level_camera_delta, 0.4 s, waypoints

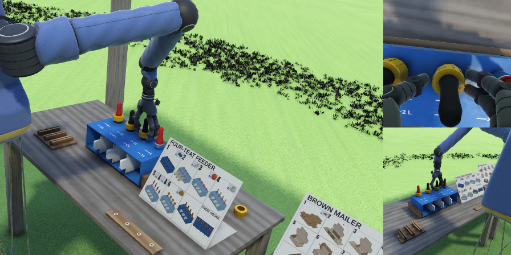R -103 909 1797, 0 100 0, 74 0 -67, 65, tips 0 -45 177, 15 43 178, -15 43 178. Base. Camera 1093, 6 43 90, 99 -14 0

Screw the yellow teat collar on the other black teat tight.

R500499499500419500501t500500500i500501500m500500500 B500500500
